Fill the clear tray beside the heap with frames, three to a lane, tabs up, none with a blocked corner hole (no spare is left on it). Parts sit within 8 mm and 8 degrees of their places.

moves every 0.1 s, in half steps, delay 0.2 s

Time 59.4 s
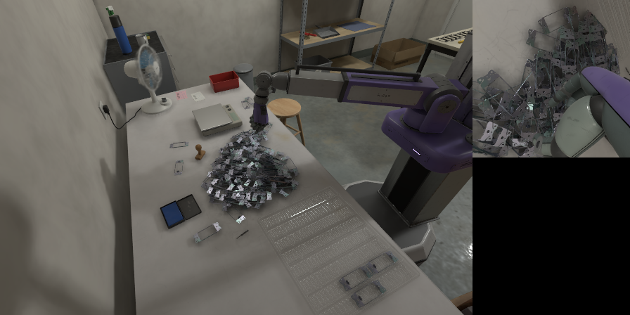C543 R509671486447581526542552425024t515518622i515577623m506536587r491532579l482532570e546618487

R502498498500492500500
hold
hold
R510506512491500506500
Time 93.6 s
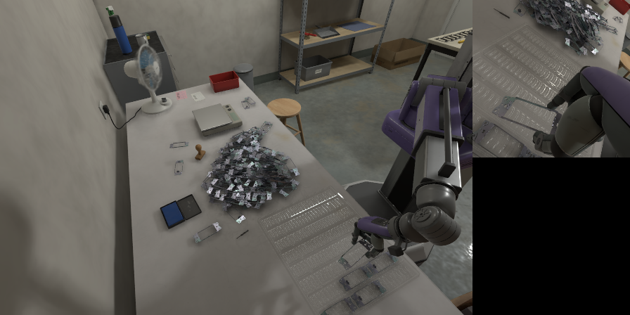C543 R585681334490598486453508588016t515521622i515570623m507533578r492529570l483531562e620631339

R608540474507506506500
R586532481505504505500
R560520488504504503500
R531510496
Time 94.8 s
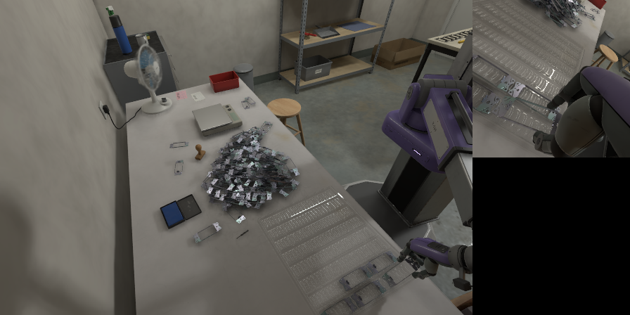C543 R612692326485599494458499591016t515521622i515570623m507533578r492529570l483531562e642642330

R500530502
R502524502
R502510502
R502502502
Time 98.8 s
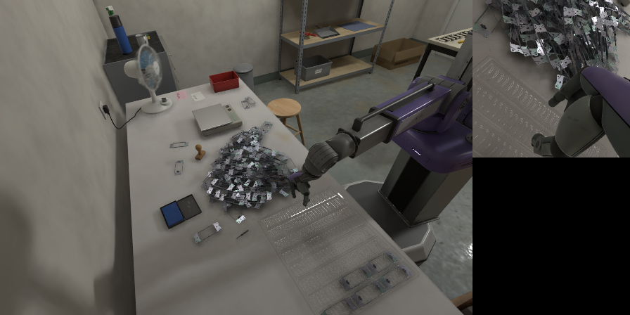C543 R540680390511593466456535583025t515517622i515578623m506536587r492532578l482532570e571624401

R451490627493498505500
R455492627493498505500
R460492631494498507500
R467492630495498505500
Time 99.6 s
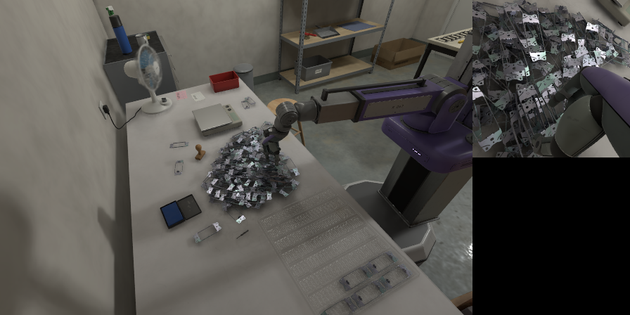C543 R523677438508590457451541577025t515517622i515578623m506536587r492532578l482532570e560622446

R494494634498500508500
R498494635500500510500
R505496634500500510500
R511496633502500509500
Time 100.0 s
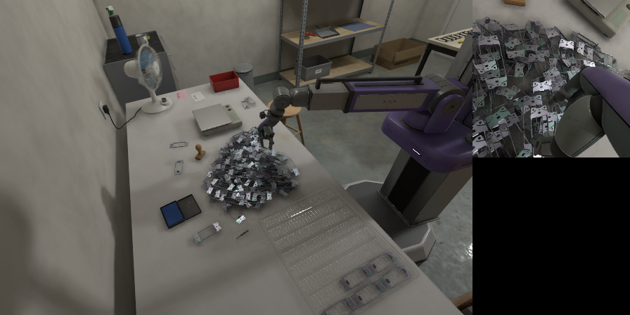C543 R520676463504589455449540576025t515517622i515578623m506536587r492532578l482532570e562622468

R517496632502500509500
R521496631502500509500
R526498630504502511500
R530498629504502509500
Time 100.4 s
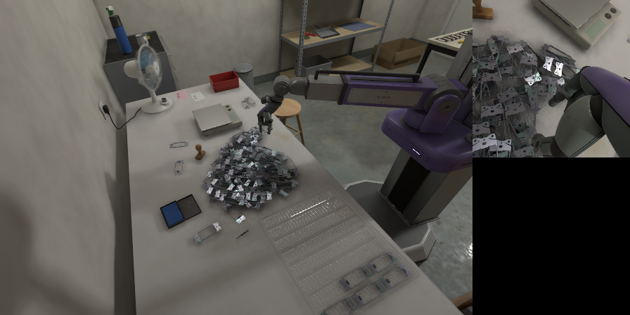C543 R522675489498589455446537576025t515517622i515578623m506536587r492532578l482532570e567622489

R535498624506502509500
R535498614505502507500
R529500586505502507500
R518500559
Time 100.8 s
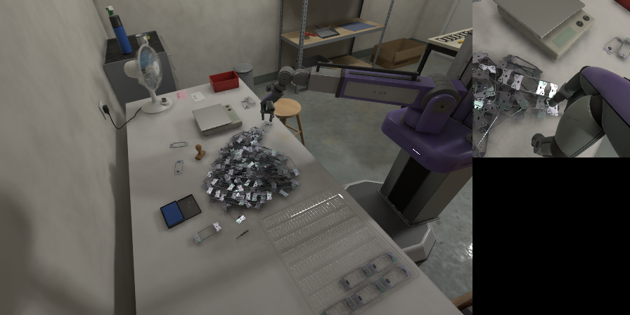C543 R527675511493590457445532577025t515517622i515578623m506536587r492532578l482532570e573623504

R510500529
R504498511502500500500
R502498500
hold
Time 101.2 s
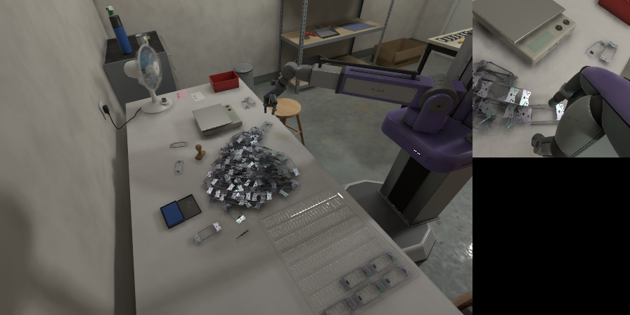C543 R531675524490590458444529578025t515517622i515578623m506536587r492532578l482532570e578624514

hold
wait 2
R501498496
hold
hold
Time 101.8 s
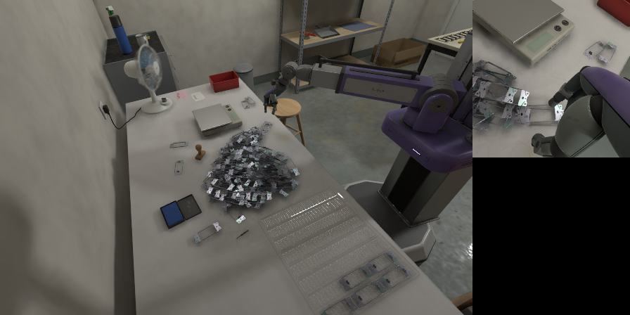C543 R531675524490591459444529578025t515517622i515578623m506536587r492532578l482532570e578624514

hold
R484504497498494510500
R465512493495484522500
R440534492494474538500
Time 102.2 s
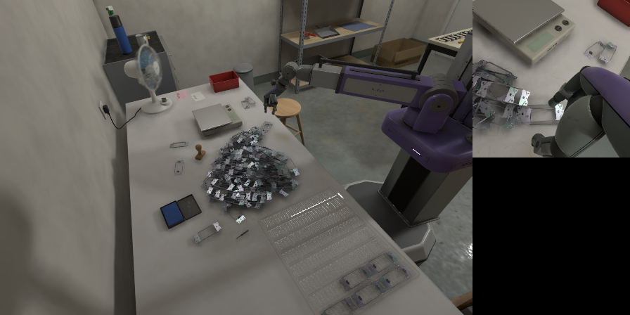C543 R530675523489590459443528577025t515517622i515578623m506536587r492532578l482532570e578624513

R426554493494470550500
R431576498494476550500
R448584505495486542500
R472578504496494528500
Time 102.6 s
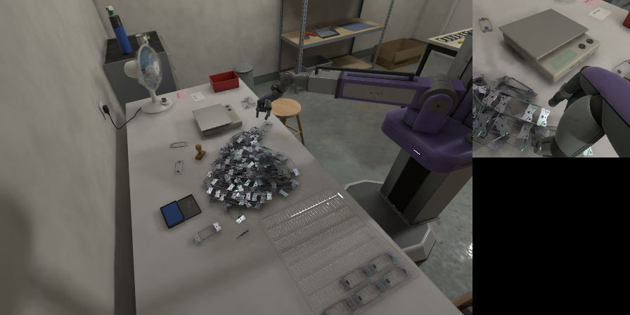C543 R517684522473583452424513564025t515517622i515578623m506536587r492532578l482532570e576639518

R488564499
R496542497
R498526498502502502500
R500512498
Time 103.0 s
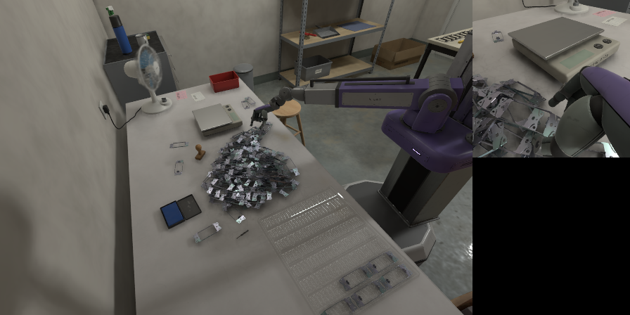C543 R513697522464579450422504562025t515517622i515578623m506536587r492532578l482532570e576654520

hold
hold
hold
R502500498
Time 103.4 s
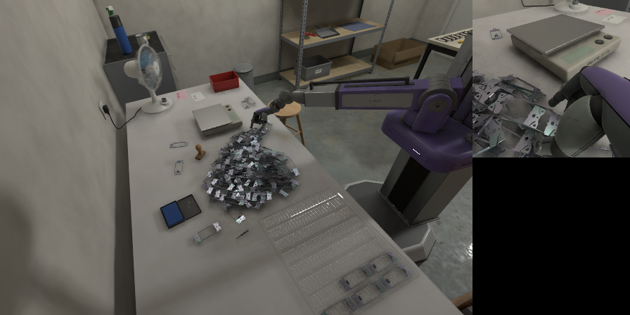C543 R513698522464579450422503563025t515517622i515578623m506536587r492532578l482532570e576655520

R502502498
R502502498
hold
hold
Rt500503500i500501500
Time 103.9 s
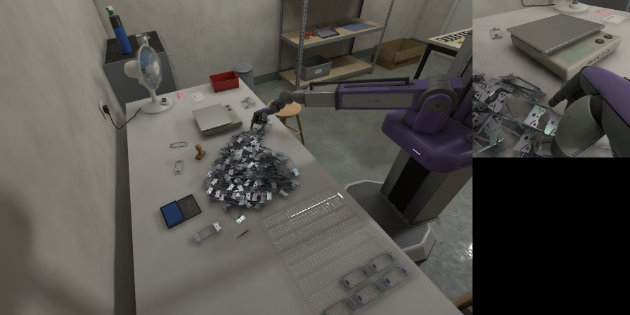C543 R513699522464579450422503563024t516518622i515578623m506536587r492532578l482532570e577656520

Rt500506500i500498500
Rt499509500i499494500
Rt499506500i499493500
Ri500494500
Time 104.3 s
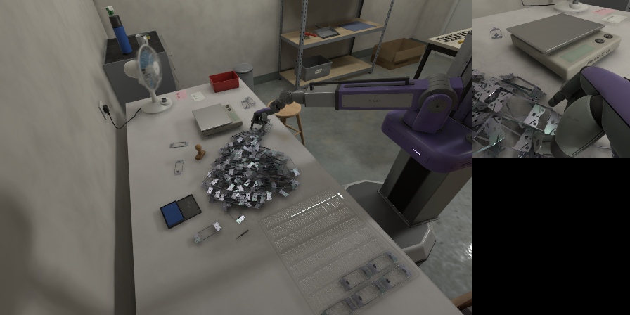C543 R513699522464579450422504563020t516521622i515577623m506536587r492532578l482532570e577656520

Rt500502499i501491499
Rt501508498i502488499m500499497r500499497l501500498
Rt502513496i502485498m500498496r500499496l501499496
Rt502515496m500498496r500499496l502499496
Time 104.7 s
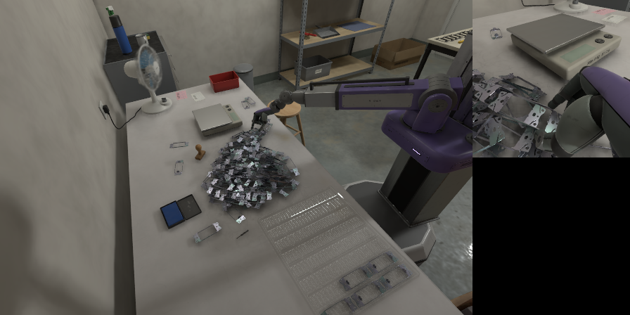C543 R513699522464579450422503563017t515522623i515572623m506536587r492532578l482532570e577656520

Rt501515496i501486498m500498496r500499496l501499496
Rt501513497m500498496r500499496l501499496
Rm500499496r500499496l501499496
Rm500499496r500499496l501500496
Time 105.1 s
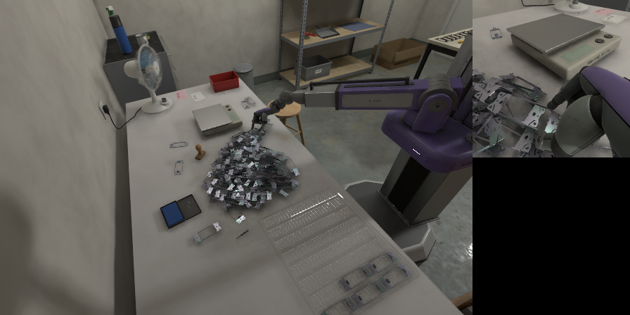C543 R513699522464579450422503563014t515523622i515572623m506534582r492530574l483531565e577656520

Rm500499496r500499496l501500497
R502492500m500499496r500499496l500500497
R502480502m500499496r500499496
R502458502m501499496r500500496l500500498
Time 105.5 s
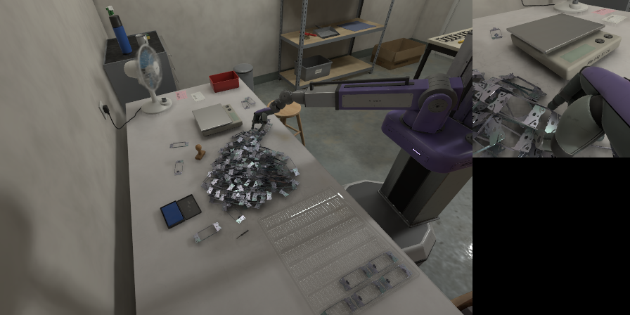C543 R513699522464579450422503563014t515523622i515571623m506533577r492529569l484530560e577655520

R502438502
R502420502m500500497r500500497l500501499
R502416500
R502430500
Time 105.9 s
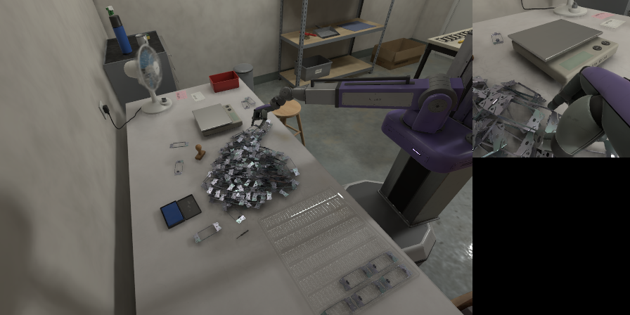C543 R513690522464579450422503563013t515523622i515571623m507532573r492529566l483530557e577647520

R502450500m500500498r500500498
R500474500
hold
hold
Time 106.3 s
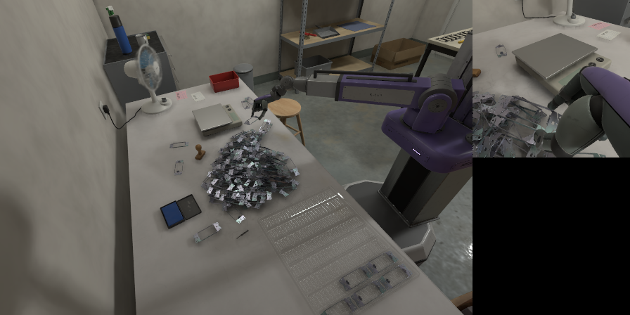C543 R513678522464579451422503563014t515523622i515571623m507532571r492528564l483531556e577638520

hold
R495498483498498498500
R487496463497496495500t500510497i502489498
R474492431494494491500t500509498i502490499m500500501l501500501
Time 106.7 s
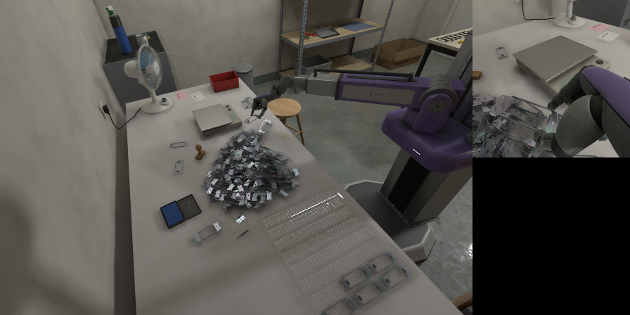C543 R513678522464579450422504563014t515523622i515571623m507532570r492528564l483531556e577638519

R463490404494494489500t500508498i501492499m500500502r499501499l501500502
R457490383493492486500m500501503r499501500l501500503
R459490375493492484500t501507498m500501503r499501501l500500504
R464492372493492484500i501493499m500501503r500500502
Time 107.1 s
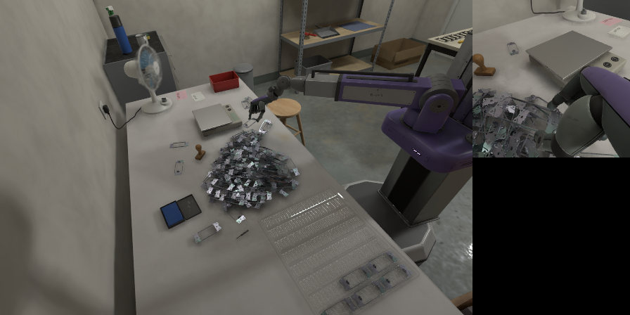C543 R508677508471579446420511559014t515523622i515571623m507532571r492529564l483531557e569635508

R466492370494494482500m500500503l501500504
R473492368495496483500t501507499m500500503r500500501
R477492366497496483500m500500503l501500503
R483494366497498483500
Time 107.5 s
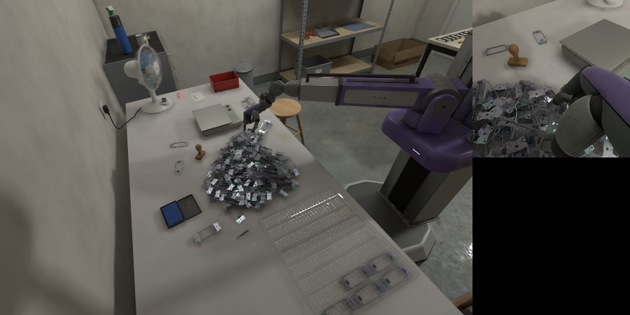C543 R501676483482580442420522555015t515522622i515571623m507533575r492529568l483531560e558631490

R487496367499498484500
R492498363500500482500r499500500l500500502
R496498364502500482500
R502498365503502484500m500501501
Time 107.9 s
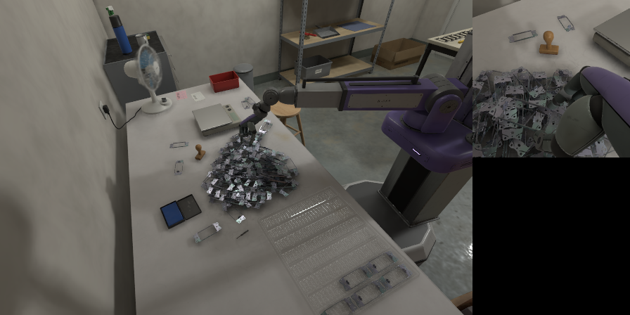C543 R498675457492581442422532554015t515522622i515571623m507533577r492529569l483531561e550628469

R508500367505502485500r500500499
R514502366505504485500
R516502366507504485500
R522504368509506488500
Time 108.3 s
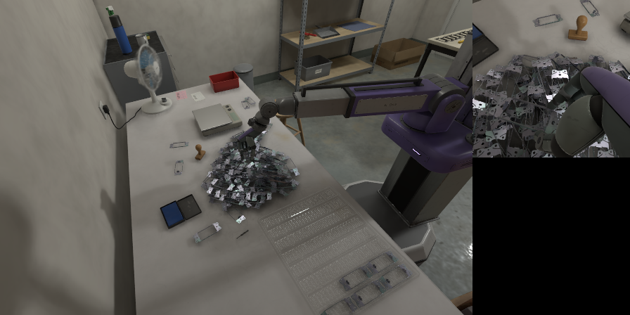C543 R498675431500583444427538556015t515522622i515571623m507534578r491529570l482531562e546625445

R528504367509506488500
R534506368510508490500
R538506369512508492500
R543508372514510493500
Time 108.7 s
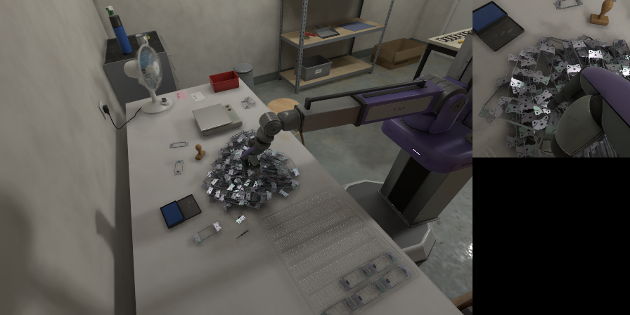C543 R503677405505586449433541562016t515522622i515571623m507534578r492529570l482531562e546624419

R547508373513510495500
R553510376513510497500
R559512377515510497500
R564514381515512499500
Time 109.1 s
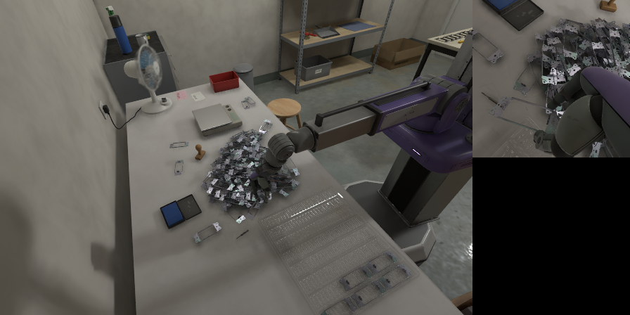C543 R511679380506590457439537570016t515522622i515571623m507534578r492529570l482531562e551625393

R567514383516512501500
R571514386515512505500
R576514389517512508500
R582516393516512510500
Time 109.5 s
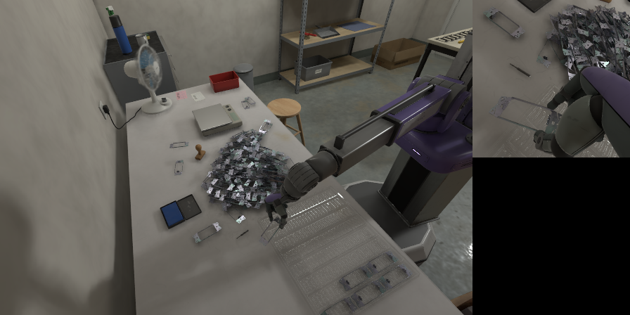C543 R523682357502594466445529578016t515522622i515571623m507534578r492529570l482531562e562628366

R585518395516512512500
R591520399516512513500
R594522403515512515500
R595520410513510517500
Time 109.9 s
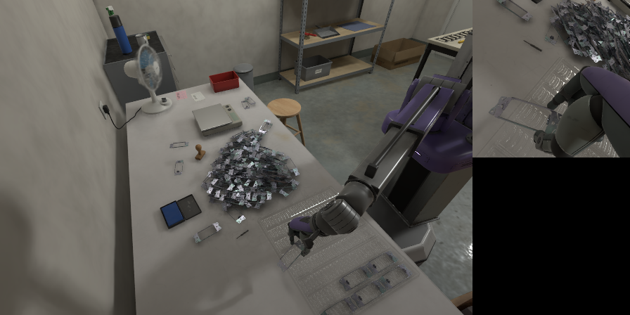C543 R538686337493597477450516585016t515522622i515571623m507534578r492529570l482531562e578634342

R591520419513508517500
R572514440509506514500
R549510459506506509500
R525504481t502507499i500494500l501501502
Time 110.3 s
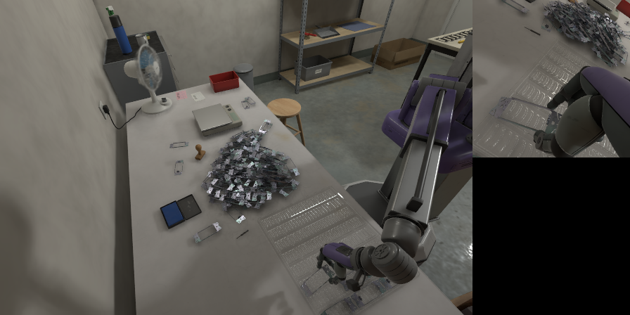C543 R555690320481597488455503589016t515522622i515571623m507534578r492529570l482531562e596640322

hold
R502498500
hold
hold
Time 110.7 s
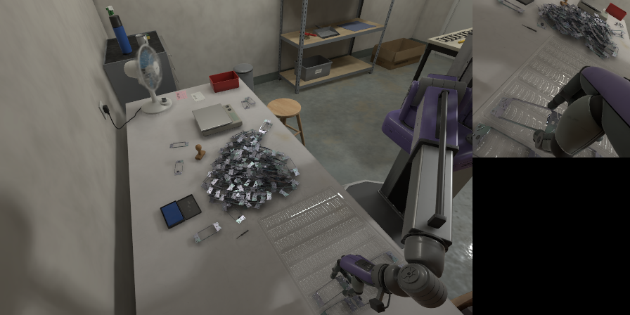C543 R559691316478597490457499590015t516522622i515572623m507534578r492529571l483531563e599642319

hold
hold
R501498506
hold
